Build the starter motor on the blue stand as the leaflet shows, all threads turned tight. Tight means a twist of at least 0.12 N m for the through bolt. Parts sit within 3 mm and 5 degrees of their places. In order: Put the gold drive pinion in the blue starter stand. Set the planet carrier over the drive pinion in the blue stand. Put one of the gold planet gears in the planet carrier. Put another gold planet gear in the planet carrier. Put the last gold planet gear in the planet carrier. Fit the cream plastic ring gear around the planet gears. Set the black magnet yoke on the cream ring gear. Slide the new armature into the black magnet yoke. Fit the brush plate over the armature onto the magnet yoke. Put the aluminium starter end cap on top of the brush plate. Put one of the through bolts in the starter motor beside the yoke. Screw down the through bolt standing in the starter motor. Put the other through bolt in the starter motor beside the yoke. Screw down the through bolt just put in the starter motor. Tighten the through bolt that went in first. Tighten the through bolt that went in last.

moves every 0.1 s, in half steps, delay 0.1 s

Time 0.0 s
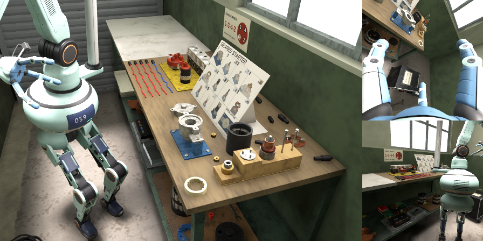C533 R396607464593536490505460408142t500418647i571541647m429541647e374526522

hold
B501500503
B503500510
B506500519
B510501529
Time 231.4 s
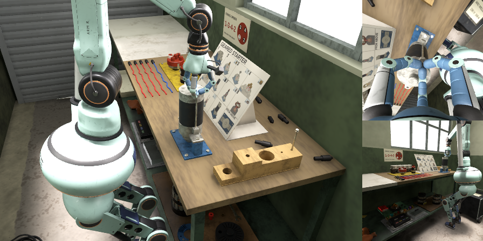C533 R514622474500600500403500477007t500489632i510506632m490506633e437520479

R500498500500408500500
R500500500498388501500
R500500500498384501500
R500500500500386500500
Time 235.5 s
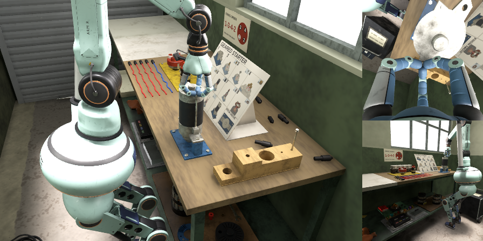C533 R514623474500600500598500522004t500490632i509506633m491505633e437520479

R500502500502616499500
R500502500502614499500t500509494i488492490m513492490
R500502500500616500500
R500502500500616500500t500510493i487491488m514492488
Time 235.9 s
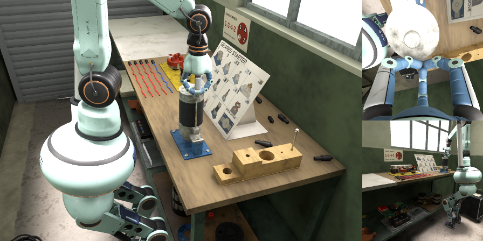C533 R514623474500600500580500440004t500490632i509506633m491505633e437520479

R500502500500616500500
R500502500500616500500t500511492i485491487m515491487
R500502500502616499500m516491486
R500502500502616499500t500512491i484490485m516490485
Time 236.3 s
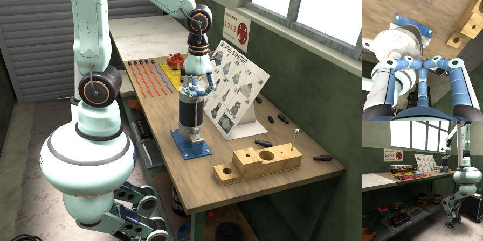C533 R514623474500600500505500400004t500490632i509506633m491505633e438520478

R500502500500616500500
R500502500500614500500t500513491i483489485m518490484
R500502500500614500500t500513490i482489484m518489483
R500502500500606500500
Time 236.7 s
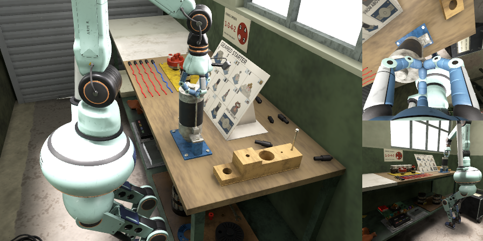C533 R514623474500600500426500432004t500490632i509506633m491505633e437520479

R500502500500566500500t500514489i481488482m519489481
R500502500500522500500
Rt500515488i480488480m520488480
hold
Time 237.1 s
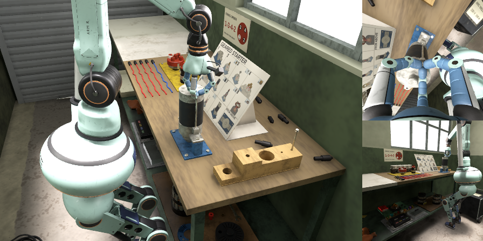C533 R514623474500600500403500477004t500490633i509506633m491505633e437520479

Rt500512491i484490485m517490485
Rt500504498i494496496m506496496
Rt500499500i501500500m499500500
Rt500497500i503502500m497502500
Rt500494500i505503500m495503500
Rt500494500i505503500m495503500
R500500500500500500500
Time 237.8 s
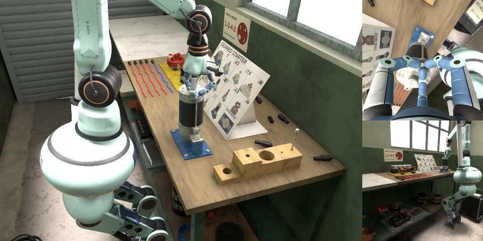C533 R514623474500600500403500477012t500486633i512507633m488507633e437520479

Rt500499500i501500500
R502496499
R504478498
R513460499500498500500t500499500i501500500m499500500
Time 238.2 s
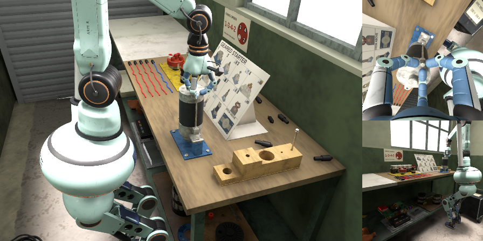C533 R514623474500600500403500477016t500484633i514508632m486508633e437520479

R542462497500486500500
R577476493498472501500
R602500489498456501500
R610516488500444500500
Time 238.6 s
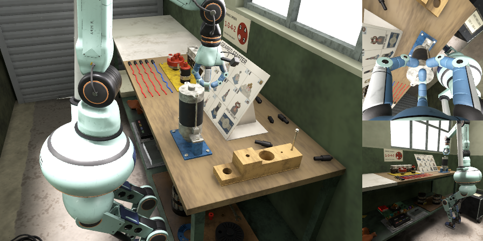C533 R523616473500600500406500467018t500483632i514508632m485508633e443521478

R603524486502438499500
R598526484501436497500
R591526485499436498500
R588526486499436498500
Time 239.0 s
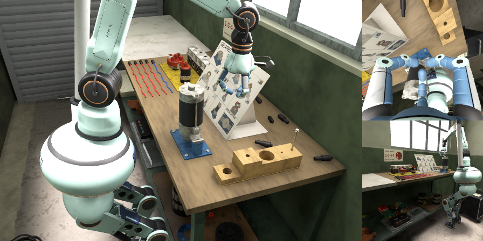C533 R548621470499600500434500425018t500483633i515508632m485508633e466525477

R589526484499434498500
R588524482499436498500
R587526480501438497500
R587526480501440497500
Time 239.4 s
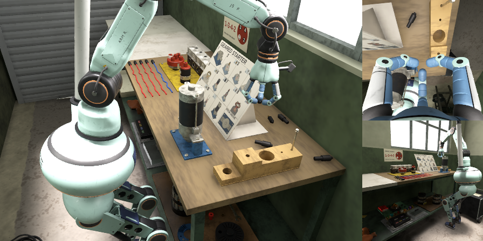C533 R568626466499600500478500403018t500483633i515508633m485508633e485534475

R587526480499442498500
R581524480500448500500
R575524481500456500500
R566526480499464498500
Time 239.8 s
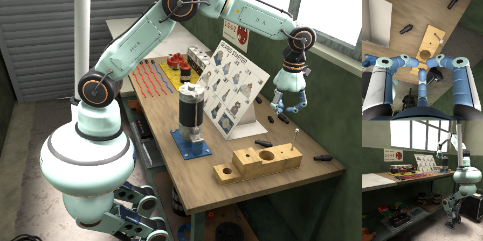C533 R584631462499600500516500401018t500483633i515508633m485508633e502547471

R554526483499474498500
R543524488501482497500
R527522493
R514520496
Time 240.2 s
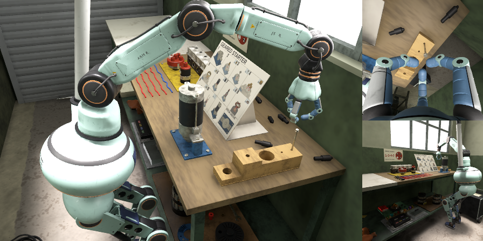C533 R597637459500600500537501407018t500483633i515508633m485508633e512560469

R504514500
R503508501
R500504500
hold
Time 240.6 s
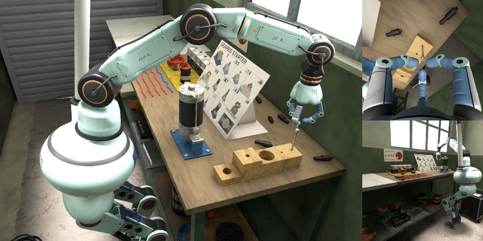C533 R599640458500600500537500407018t500483633i515508633m485508633e514562468

hold
R498514496500506500500
R498530494498510501500
R498534494498508501500
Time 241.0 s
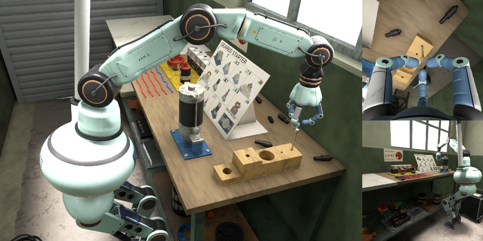C533 R598642458500600500534500406018t500483633i515508633m485508633e514562468

R499530498500506500500
R500516500
R500506500
hold
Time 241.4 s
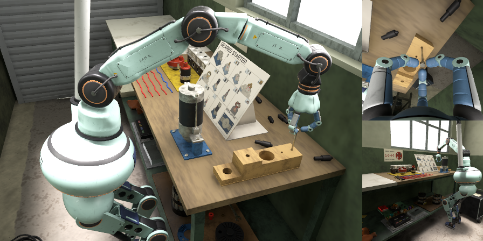C533 R598647457500600500531500405018t500483633i515508633m485508633e515564468

Rt500505500i496498500m504498500
hold
Rt500505500i496498500m504498500
Rt500504500i496498500m505498500
Rt500504500i496498500m504498500
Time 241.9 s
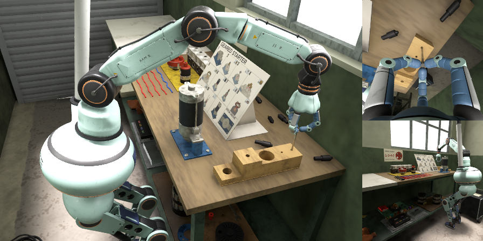C533 R598647457500600500531500405009t500488633i511506633m489506633e515564468

Rt500504500i496498500m504497500
Rt500503497i495497496m505497496
hold
Rt500502497
hold
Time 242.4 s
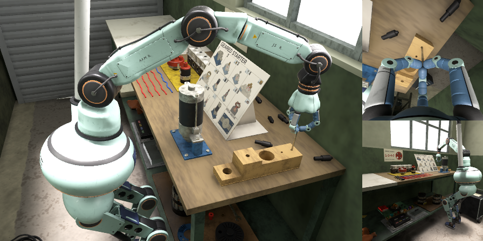C533 R598646457500600500531500405004t500490632i509505632m491505632e515564468

Rt500503498i495498496
Rt500504498i494497496m506497496
hold
R500488500t500505497i493496495m507496495
R500464500
R496434502500498500500t500506496i492495494m509495494
R493408505500494500500i491495493m509495493
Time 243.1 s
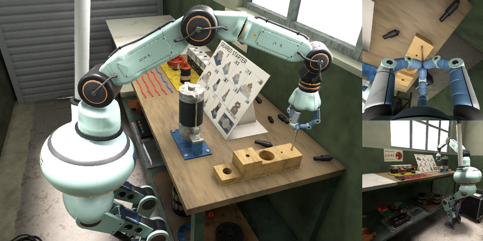C533 R598643457500600500531500405004t500490632i509505632m491505632e514563468

R476400521500482500500t500507495i490495492m510495492
R448410546500462500500t500508495i489494492m510494492
R427422562500448500500t500508494i489494491m511494491
R414434568498438501500i488493490m512493490
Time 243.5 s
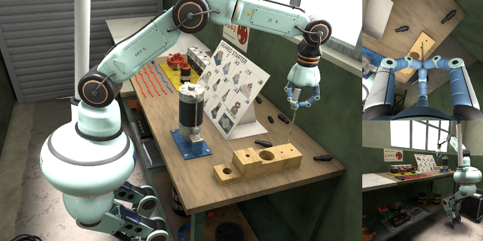C533 R592623462500600500545500411004t500490632i509505632m491505632e506552471

R410446565499434503500t500509494
R411450560499432503500t500509493i487493489m513493489
R412454553501432502500t500510492i486492488m514492488
R413454551501430502500
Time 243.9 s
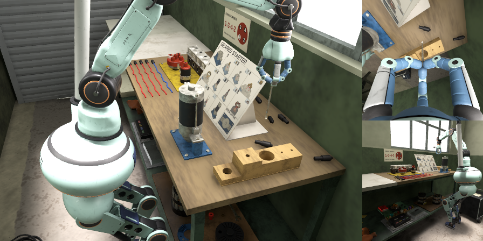C533 R573610476501600499581499442004t500490632i509505632m491505632e487536477

R413456546499430503500t500511492i485491487m515491487
R412456542498430501500
R410456539500432500500t500512491i484491486m516491486
R405452537501432502500i483490485m517490485
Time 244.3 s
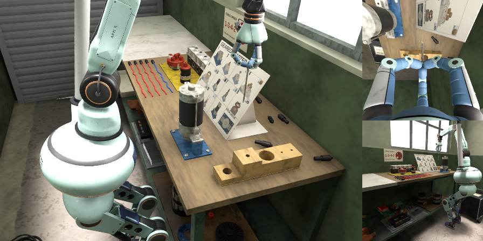C533 R554601486502600499600498490004t500490632i509505632m491505632e468526479

R403452533501432502500
R398450531501432502500t500513489i482490483m518490483
R392448527499434503500
R385448521499438503500t500514489i481489482m519489482
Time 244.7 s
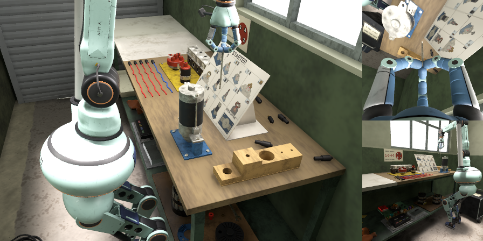C533 R532590494503600500591498541004t500490632i509505632m491505632e446521477

R389460515501448502500
R402484510501464502500t500515488i480489481m520489481
R433506505501480502500t500516487i480488480m521488479
R467520503i479488479
